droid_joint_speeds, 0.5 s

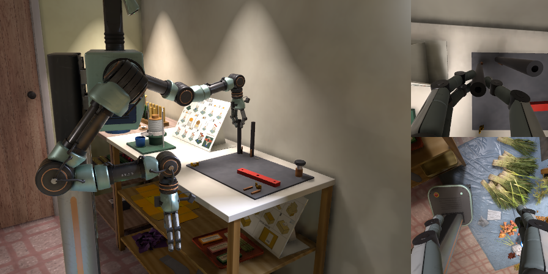R joints -45 6 140 1 -95 94, 185 -261 825, 0 -6 -100, 1 -100 6, 126, tips 0 -75 146, 12 74 147, -12 74 147. L joints 59 21 43 10 -96 95, 677 451 993, 13 5 -99, 35 -94 0, 12, tips 0 15 146, 12 -14 147, -12 -13 147. Torso joints 759. Base. Camera 33 -1252 1426, 25 93 -27, 97 -26 1

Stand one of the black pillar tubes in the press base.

[0.00, 0.00, 0.00, 0.00, 0.00, 0.00, 0.00, 0.000, 0.000, 0.000, 0.000, 0.000, 0.000, 0.000, 0.000, 0.000, 0.01, 0.00, 0.04, 0.00, -0.04, 0.00, 1.00, 0.000, 0.000, 0.000, 0.000, 0.000, 0.000, 0.000, 0.000, 0.000, 0.000, 0.000, 0.000, 0.000]
